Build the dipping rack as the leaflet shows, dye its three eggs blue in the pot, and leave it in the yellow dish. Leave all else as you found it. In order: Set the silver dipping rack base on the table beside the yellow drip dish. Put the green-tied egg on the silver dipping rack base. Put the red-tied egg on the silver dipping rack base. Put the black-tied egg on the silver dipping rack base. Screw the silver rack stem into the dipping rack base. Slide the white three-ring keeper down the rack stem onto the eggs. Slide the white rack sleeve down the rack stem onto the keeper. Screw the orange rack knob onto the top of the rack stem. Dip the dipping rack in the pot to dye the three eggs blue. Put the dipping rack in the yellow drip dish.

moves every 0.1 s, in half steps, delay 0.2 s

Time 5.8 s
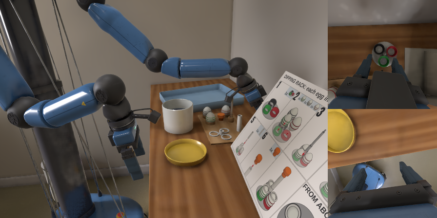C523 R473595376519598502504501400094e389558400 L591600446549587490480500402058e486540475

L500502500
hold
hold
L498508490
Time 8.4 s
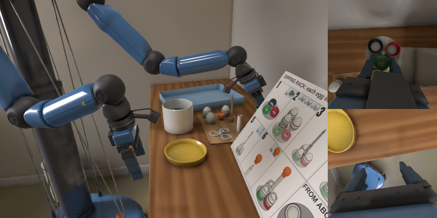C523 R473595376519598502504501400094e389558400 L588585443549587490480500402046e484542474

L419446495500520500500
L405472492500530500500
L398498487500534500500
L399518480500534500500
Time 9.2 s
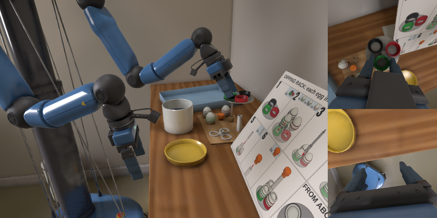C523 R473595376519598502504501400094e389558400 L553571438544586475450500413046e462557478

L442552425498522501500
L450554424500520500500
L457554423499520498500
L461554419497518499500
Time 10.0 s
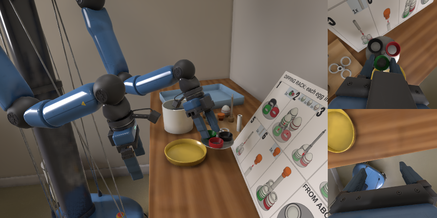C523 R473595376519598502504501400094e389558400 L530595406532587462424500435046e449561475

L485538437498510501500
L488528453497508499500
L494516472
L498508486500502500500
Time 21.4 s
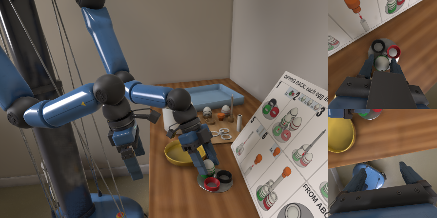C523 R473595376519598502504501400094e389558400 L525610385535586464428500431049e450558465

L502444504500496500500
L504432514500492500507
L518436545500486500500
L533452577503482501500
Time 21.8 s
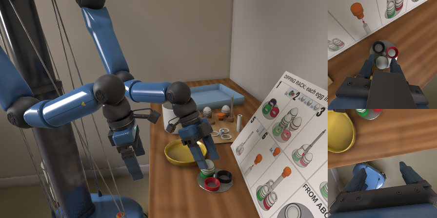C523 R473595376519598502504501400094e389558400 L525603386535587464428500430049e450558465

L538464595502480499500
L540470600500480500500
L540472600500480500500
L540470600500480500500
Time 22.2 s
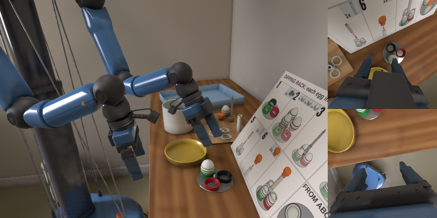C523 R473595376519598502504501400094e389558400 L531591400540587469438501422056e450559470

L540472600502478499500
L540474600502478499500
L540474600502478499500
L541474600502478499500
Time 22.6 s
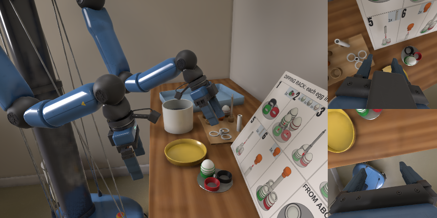C523 R473595376519598502504501400094e389558400 L540585422544587476451501413056e451561477

L541474600500476500500
L539474603500474500500
L539474603500472500500
L539478603500472500500
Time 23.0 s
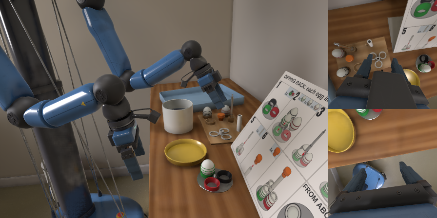C523 R473595376519598502504501400094e389558400 L549580444547587484466501406056e453561481

L539480603500470500500
L539482601502470499500
L537502597502470499500
L535528587500472500500
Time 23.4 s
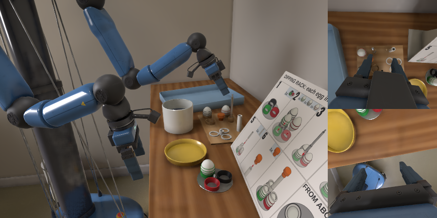C523 R473595376519598502504501400094e389558400 L558575467549587493487500401056e459559486

L525560566500482500500
L516582541
L506580519
L501562506
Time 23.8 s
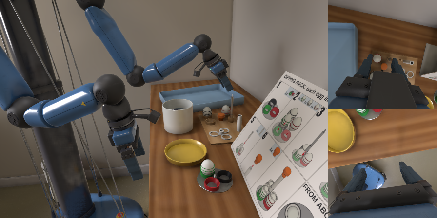C523 R473595376519598502504501400094e389558400 L565580486550587503506500400056e462558490

L498538501
L497520499
hold
hold
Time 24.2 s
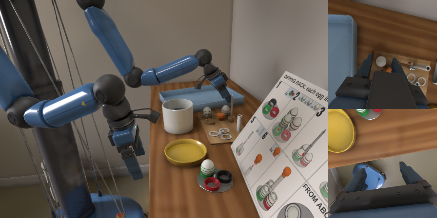C523 R473595376519598502504501400094e389558400 L566594489550587504506500400056e459560491

hold
L501514497
L501532497
L502544499497500499500
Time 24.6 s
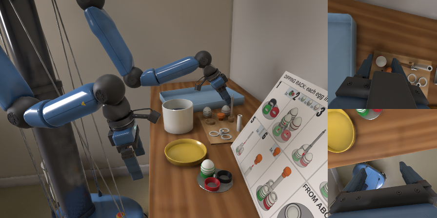C523 R473595376519598502504501400094e389558400 L566595489550587504506501400056e458560491

L500548500
L500542500
L500530500500500500497
L500518500500500500496
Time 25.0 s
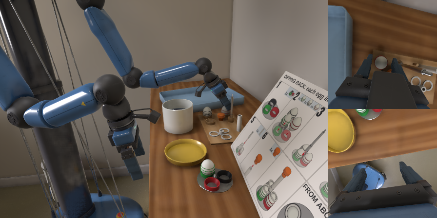C523 R473595376519598502504501400094e389558400 L566604488550586503506499400056e457560491

L498508501
hold
hold
L500500500500500500497
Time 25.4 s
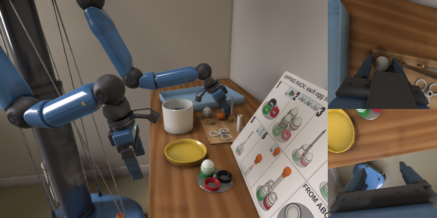C523 R473595376519598502504501400094e389558400 L566609488550587503506499400054e457560491

hold
L499500498500500500497
L499498498
L500498500500500500497
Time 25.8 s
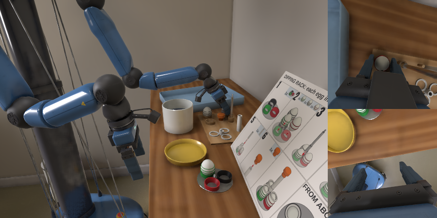C523 R473595376519598502504501400094e389558400 L566609488550587503506499400049e457560491

hold
L500500500500500500497
hold
hold
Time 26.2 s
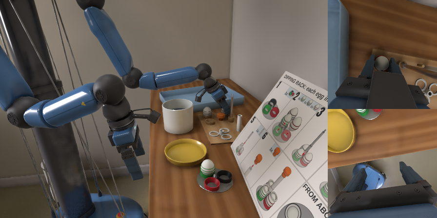C523 R473595376519598502504501400094e389558400 L566609488550587503506499400043e457560491

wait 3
L499486498
L497468497
L483450486500508500500
L466444469500516500500
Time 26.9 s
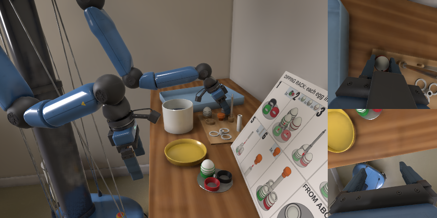C523 R473595376519598502504501400094e389558400 L566608488550587503506499400041e457560491

L447454449500520500500
L431466434500520500500
L427474425500522500500
L429478420500522500500
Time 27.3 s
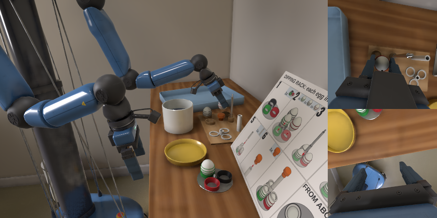C523 R473595376519598502504501400094e389558400 L559597481550586498496499400041e452562490

L434480416500522500500
L437482414500524500500
L442484410500526500500
L444486405498526501500
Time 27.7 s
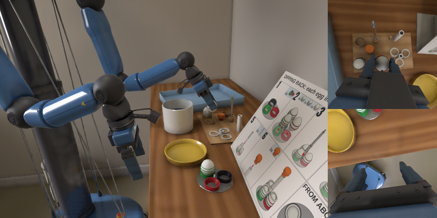C523 R473595376519598502504501400094e389558400 L544592464549586490480500402041e441565489

L451488401498524501500
L457492399498524501500
L462496396500526500500
L468498394500528500500
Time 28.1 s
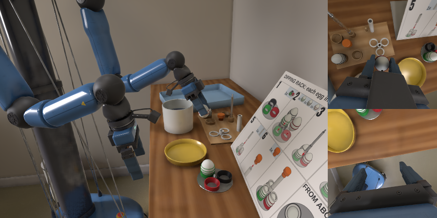C523 R473595376519598502504501400094e389558400 L531589444547586481462500407041e436565488

L476500392498528501500
L482502392498526501500
L487504392498526501500
L491508392500526500500
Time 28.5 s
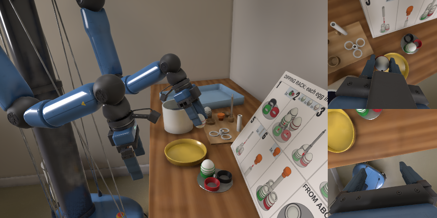C523 R473595376519598502504501400094e389558400 L524589421542586472445500417041e439564482

L500510393500526500500
L505512393498526501500
L508514396498524501500
L513514402500522500500
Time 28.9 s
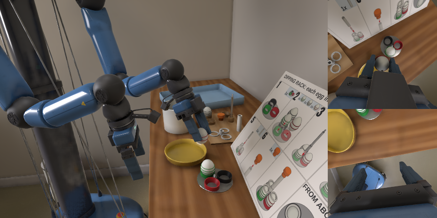C523 R473595376519598502504501400094e389558400 L523591397535587465429500429041e447561472

L512516420500518500500
L511520440497514499500
L505518467497508499500
L504514489
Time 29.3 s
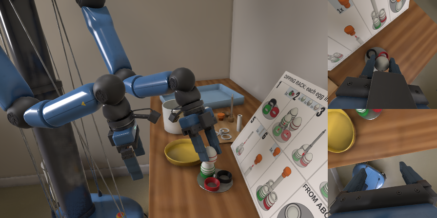C523 R473595376519598502504501400094e389558400 L525594376529587459419499442041e455554459

hold
hold
hold
hold
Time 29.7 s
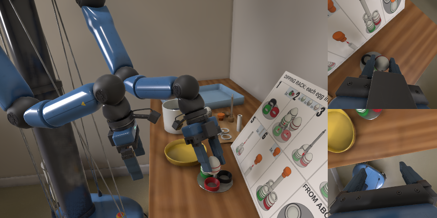C523 R473595376519598502504501400094e389558400 L525598371527586458417499445041e457552456

L499512503
L499526503
L499538503
L499540503
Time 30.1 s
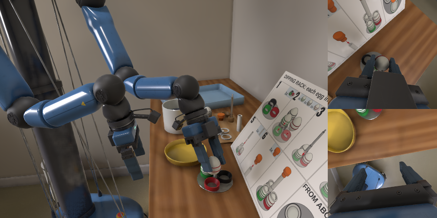C523 R473595376519598502504501400094e389558400 L526598372527586457417499445041e457552457

L498536501
L500526500
L500518500
L500512500500500500508
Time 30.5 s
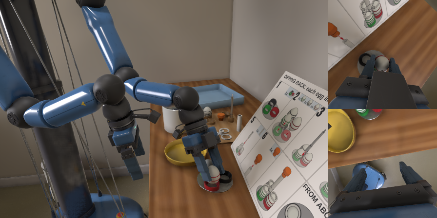C523 R473595376519598502504501400094e389558400 L525607372527586458417499444041e457552457

hold
L500500500
hold
hold
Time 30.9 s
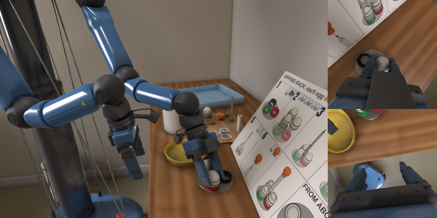C523 R473595376519598502504501400094e389558400 L525610372527586458417499445041e457552457

hold
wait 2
L498482501
L499464503
L500444504
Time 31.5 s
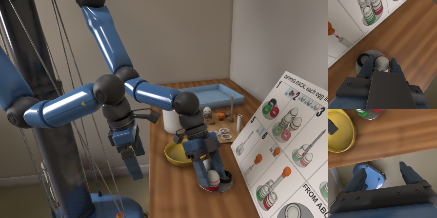C523 R473595376519598502504501400094e389558400 L526610372527586458417499445049e457552457

L504432514500498500507
L516440545502496499500
L527456580502494499500
L532468600502494499500
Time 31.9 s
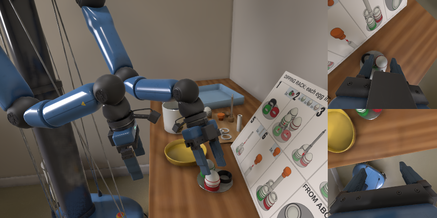C523 R473595376519598502504501400094e389558400 L526599373528586457417499444049e456553458

L530476605502494499500
L528482606502494499500
L528484606502492499500
L525488605501492497500
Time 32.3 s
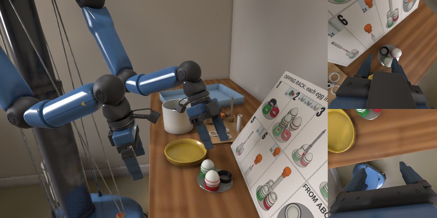C523 R473595376519598502504501400094e389558400 L532591393530586460420500440056e455557467

L521492607501494497500
L520496609502494499500
L519496610502492499500
L516500609500490500500
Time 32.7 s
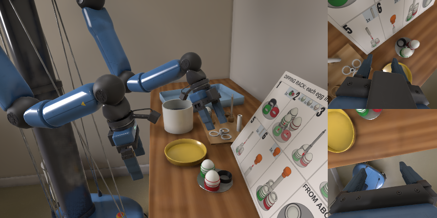C523 R473595376519598502504501400094e389558400 L537588417533586462423502436056e452561477

L513504608501488502500
L511508609501486502500
L510510610500486500500
L508514610500488500500
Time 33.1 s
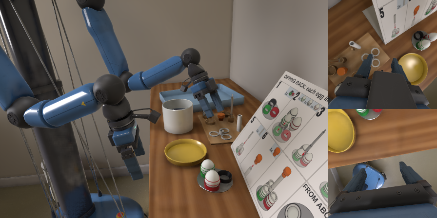C523 R473595376519598502504501400094e389558400 L541588441536587465428502431056e448563485

L507514609498488501500
L504518606499488503500
L501520600501488502500
L501518585500490500500
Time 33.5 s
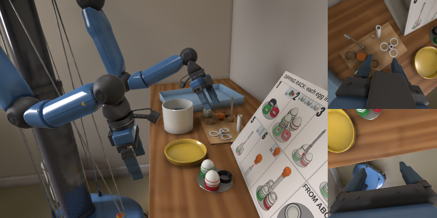C523 R473595376519598502504501400094e389558400 L543591465538586467435501424056e445564491

L500514564500494500500
L499510538503496501500
L500504520
hold
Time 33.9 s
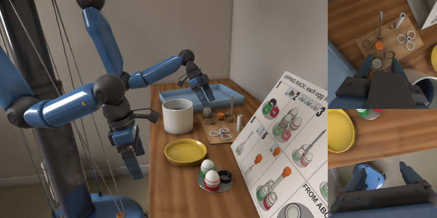C523 R473595376519598502504501400094e389558400 L543595484540586469440499420056e443564495

hold
hold
L499516498499500498500
L499532498
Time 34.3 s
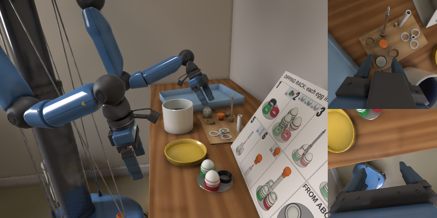C523 R473595376519598502504501400094e389558400 L543595486540587471441500420056e443564495

L498544501
L500548500
L500542500
L500530500500498500497
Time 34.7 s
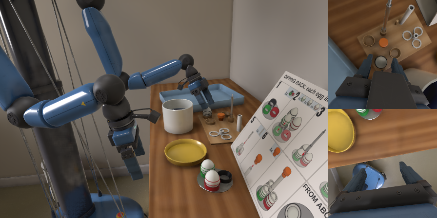C523 R473595376519598502504501400094e389558400 L543601486540587470441500420056e441565495

L500518500500498500496
L497510499
L498502501500500500497
L500500500
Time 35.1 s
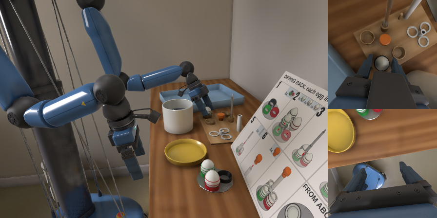C523 R473595376519598502504501400094e389558400 L543609486541587471441500419052e440565495

L500500500500500500497
hold
L500498500500500500497
hold
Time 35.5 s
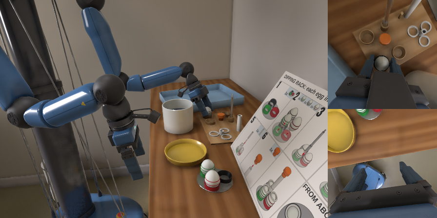C523 R473595376519598502504501400094e389558400 L543609486541587471441500419046e440565495

L500498500500500500497
hold
L500500500500500500497
L500498500
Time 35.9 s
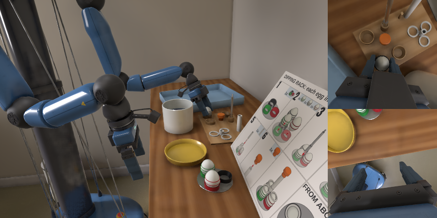C523 R473595376519598502504501400094e389558400 L543609486540587471441500419041e440565495

L500484500
L500466500
L499446494
L498432481
L498440452500492500500
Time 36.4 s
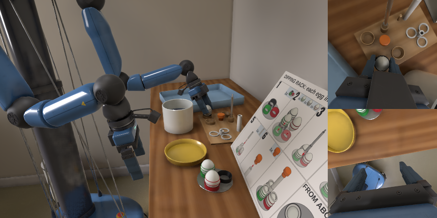C523 R473595376519598502504501400094e389558400 L543606486540587471441500419041e440565495

L496458423500484500500
L495478406500480500500
L495492401500480500500
L494498399497480499500
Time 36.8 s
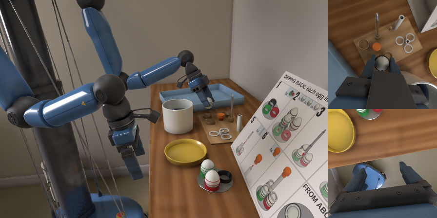C523 R473595376519598502504501400094e389558400 L543593476542587473446500416041e441565493

L494498399497480499500
L494498399500480500500
L494498399500482500500
L493500400498482501500
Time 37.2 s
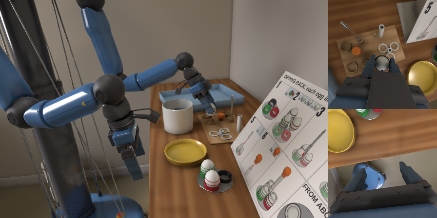C523 R473595376519598502504501400094e389558400 L541593454546586480460500408041e441565488

L493500400498480501500
L494500399500480500500
L495500401500482500500
L493500400498482501500
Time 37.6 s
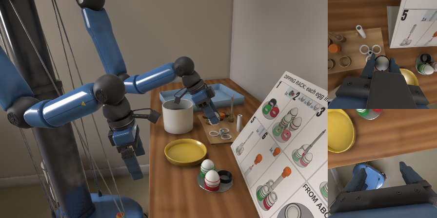C523 R473595376519598502504501400094e389558400 L540593432548587487474500403041e446563480

L493502400498482501500
L493502400500482500500
L493504402500482500500
L493504402499482498500
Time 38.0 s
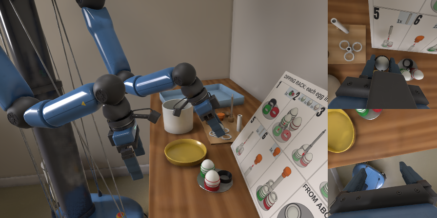C523 R473595376519598502504501400094e389558400 L539593410550587494488500401041e453558467

L494504408499484498500
L493508426498488501500
L494514448498490501500
L497514473
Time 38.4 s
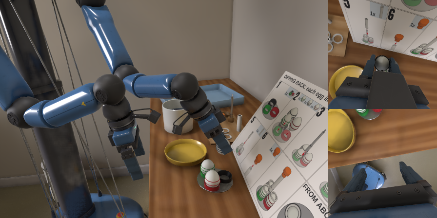C523 R473595376519598502504501400094e389558400 L538594388551586501502500400041e459548450

L499510492
L501506502
hold
hold
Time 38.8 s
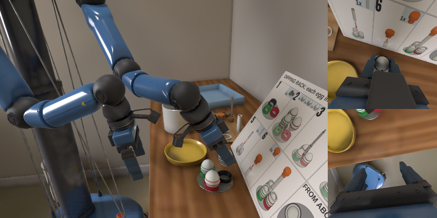C523 R473595375519598502504501400094e389558400 L537597381550586503507500400041e461543444

hold
L498512501
L498526501
L499536503
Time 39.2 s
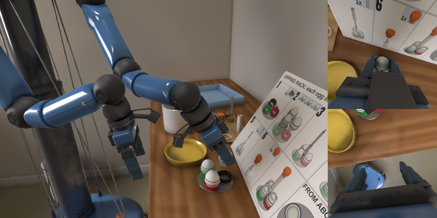C523 R473595376519598502504501400094e389558400 L537598381550586503506500400041e461543444

L500540500
L500536500
L500526500
L500516500
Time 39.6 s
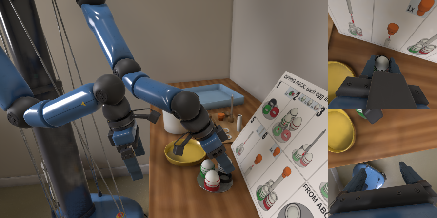C523 R473595376519598502504501400094e389558400 L537605381550586503506500400041e461542443

L500512500500500500508
hold
L498502501
hold
